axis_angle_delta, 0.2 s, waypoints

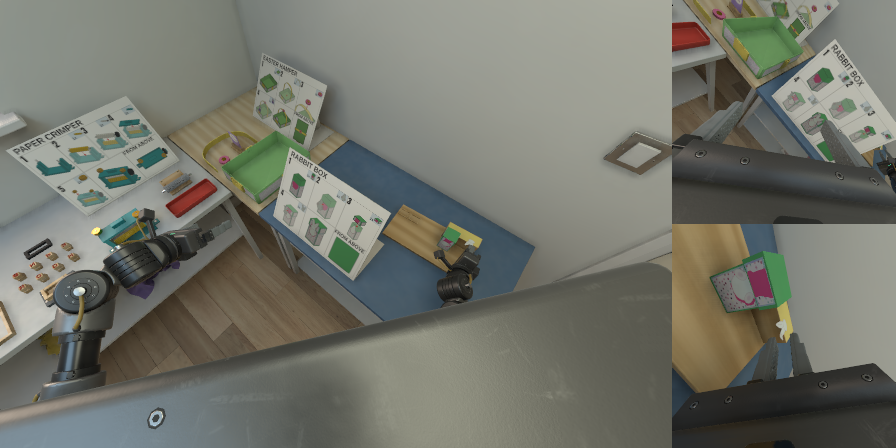R 384 -540 832, 60 -71 -37, 24 -28 93, 18. L 538 251 1024, 68 -46 -56, -31 -88 35, 110. Camera 117 -15 1626, 51 -11 -85, -21 -98 0

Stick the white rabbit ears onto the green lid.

right position: 0.9 -0.4 -0.9; rotation: -0.74 -0.67 0.00 4.3
left position: 0.0 0.0 0.0
